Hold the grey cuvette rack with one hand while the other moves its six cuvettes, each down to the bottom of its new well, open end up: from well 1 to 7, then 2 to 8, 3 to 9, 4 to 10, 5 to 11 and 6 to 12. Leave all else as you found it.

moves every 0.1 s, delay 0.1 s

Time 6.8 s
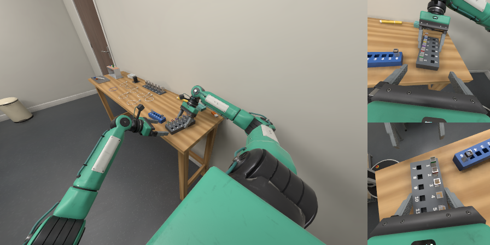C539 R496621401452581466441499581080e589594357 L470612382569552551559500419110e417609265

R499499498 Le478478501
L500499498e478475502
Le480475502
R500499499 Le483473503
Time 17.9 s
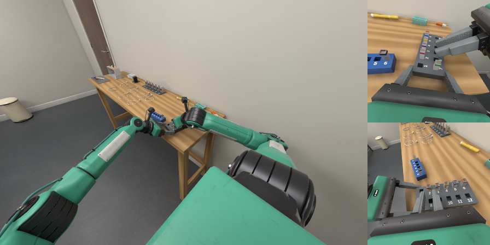C539 R487608393452559565581500559019e599608341 L479621390569553550559499420080e415592273

R488510514
R488512514500499500500
R491510510
R495505506
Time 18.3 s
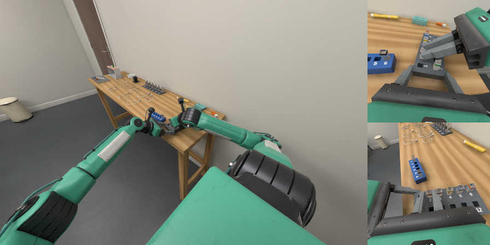C539 R483612398452559565580500560019e595610344 L479621390569553550559499420080e415592273

R498502502
hold
R500499499
R500498499500500500481
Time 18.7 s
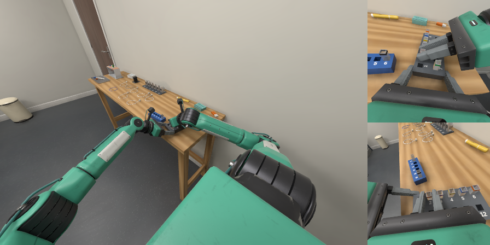C539 R481614400452559565580500560019e594611344 L479621390569553550559499419080e415592273

hold
hold
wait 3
R500498499
R500493499
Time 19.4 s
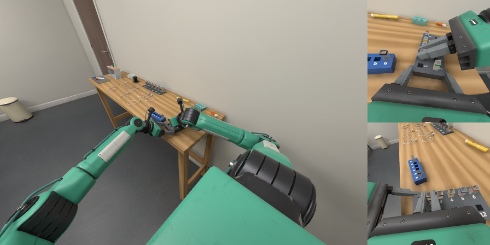C539 R481614400452559565580500560012e594611344 L479621390569553550559499420080e415592273

R500486499
R500482499
R501483497e500491507
R507488489e507491500
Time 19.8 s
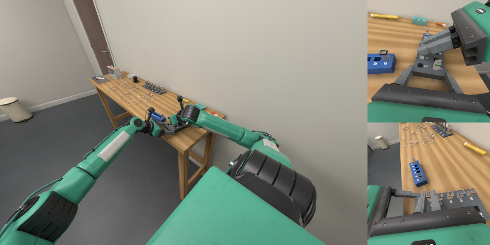C539 R481609400452559565580500560012e593609346 L479621390569553550559499419080e415592273

R513494481e514494492
R514499480
R511502484
R506502491
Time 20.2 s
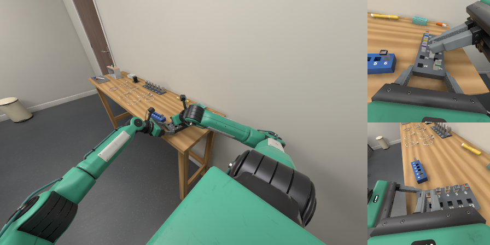C539 R485606395451559565580500560012e598606343 L479621390569553550559499420080e415592273

R502502496
hold
R500500499
hold
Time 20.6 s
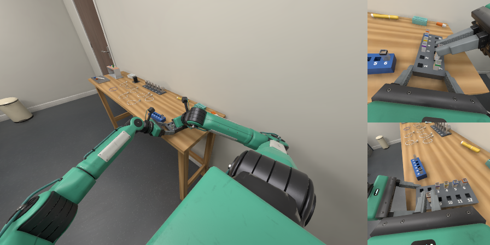C539 R487608392452559565580500560012e600607341 L479621390569553550559499420080e415592273

hold
R500500499
R500502499
R500503498
R500504498
R500504499
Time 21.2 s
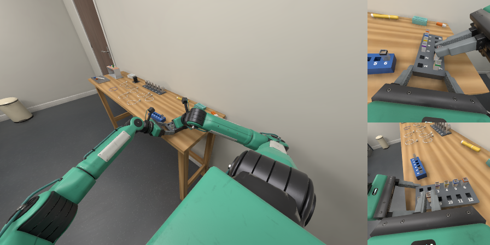C539 R487609392452559565580500560012e600608341 L479621390569553550559499420080e415592273

R501504499
R501503499
R500503499
R500504499
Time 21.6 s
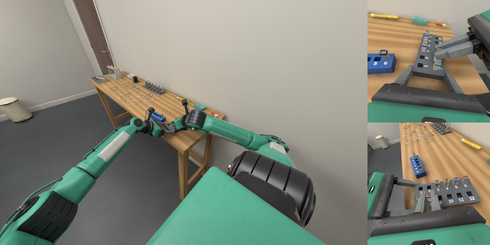C539 R487611392451559565580500560012e600609340 L479621390569553550559499420080e415592273

R500504499
R500504499
R500504499
R500503499
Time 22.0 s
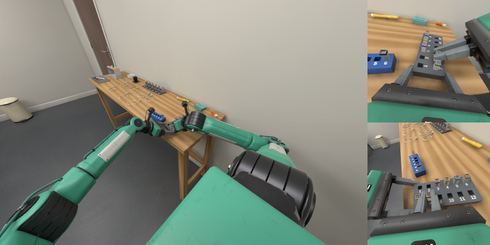C539 R487613392452559565580500560012e600610339 L479621390569553550559499420080e415592273

hold
hold
R500500499
R500500499500500500510
R500499499500500500507
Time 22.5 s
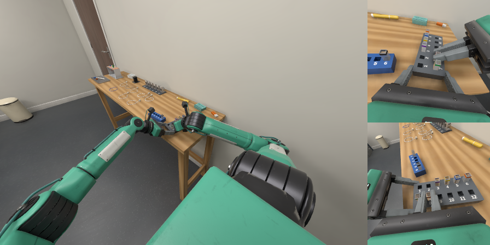C539 R487614392451559565580500560012e600611338 L479621390569553550559499420080e415592273

hold
hold
R500498498
R500493498
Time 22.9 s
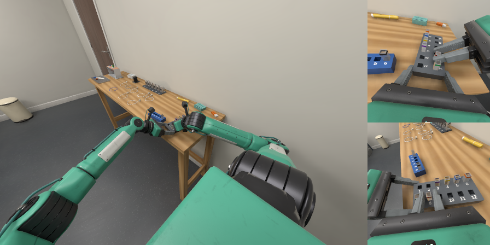C539 R487614392451559565580500560022e600611338 L479621390569553550559499420080e415592273

R500487498
R500483499
R501483500e501489508
R506488504
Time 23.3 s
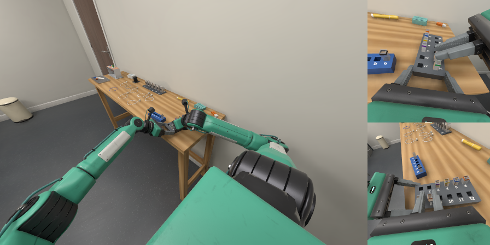C539 R487610392451559565580500560019e600609340 L479621390569553550559499420080e415592273

R511493507
R513497508
R512500507
R507501504
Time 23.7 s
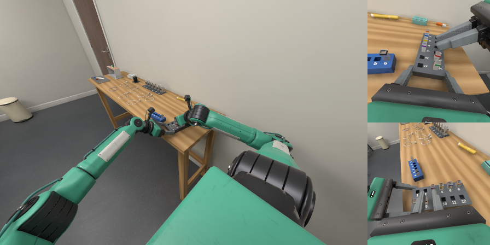C539 R490606394451559565580500560019e603606339 L479621390569553550559499420080e415592273

R503501501
hold
hold
hold
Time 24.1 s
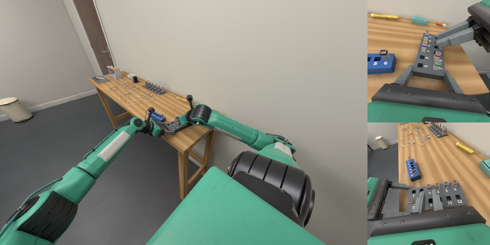C539 R493607396451559565580500560019e604607337 L479621390569553550559499420080e415592273

R495502504
R491506510
R489510514
R489512515500501500500
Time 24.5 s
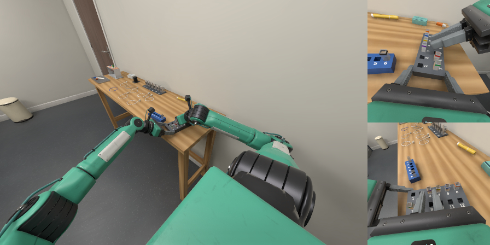C539 R490609400451559565580500560019e602607339 L479621390569553550559499420080e415592273

R491510511
R494506506
R497502502
hold
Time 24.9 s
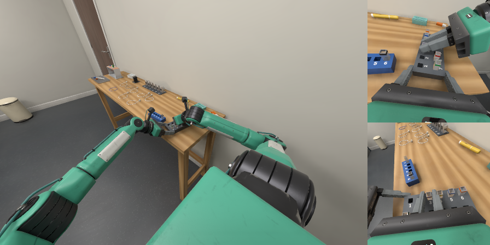C539 R487614404452559565581500559019e598608342 L479621390569553550559499420080e415592272

hold
R501499498500500500481
hold
R500499499
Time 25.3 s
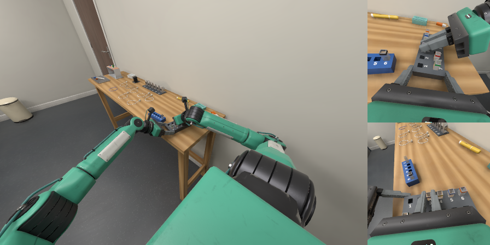C539 R487614404452559565581500559012e598608342 L479621390569553550559499419080e415592273

Re501496502
hold
hold
R500498499
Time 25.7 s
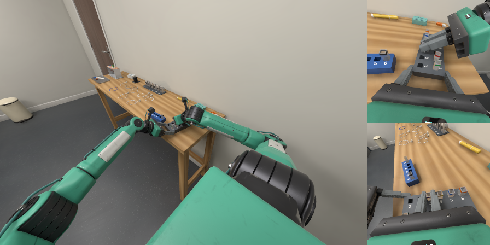C539 R487614404452559565581500559012e599607342 L479621390569553550559499419080e415592273

R500492499
R500485498
R500482498
R501483497
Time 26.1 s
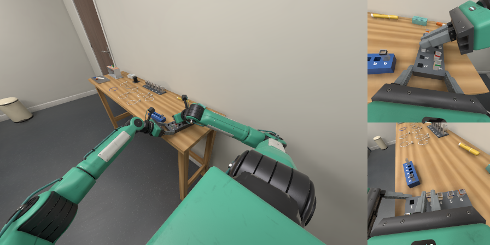C539 R487610404452559565581500559012e599606343 L479621390569553550559499419080e415592273

R507488490
R513494482
R514499480
R511502484 L501499499
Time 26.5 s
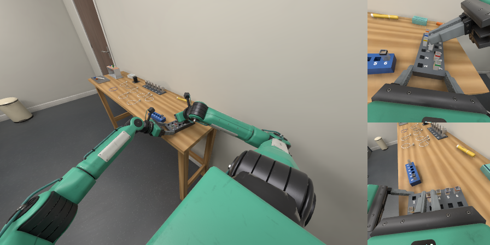C539 R491606399452559565581500559012e601605342 L479621390569553550559499419080e415592273

R506503491
R502502496
hold
hold
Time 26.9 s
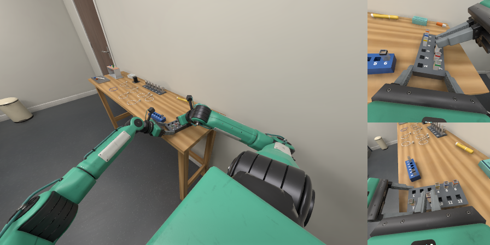C539 R493608396452559565581500559012e604607338 L479621390569553550559499420080e415592273

hold
R501499499
R501500499
R501501499
R500502499
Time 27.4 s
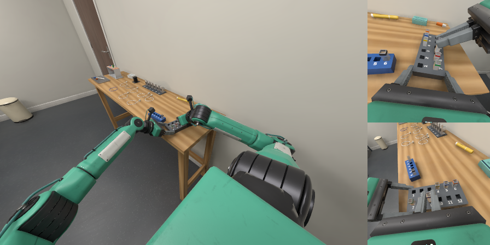C539 R493608396452559565581500559012e604607337 L479621390569553550559499420080e415592273

R500503499
R500504499
R500505499
R500504499
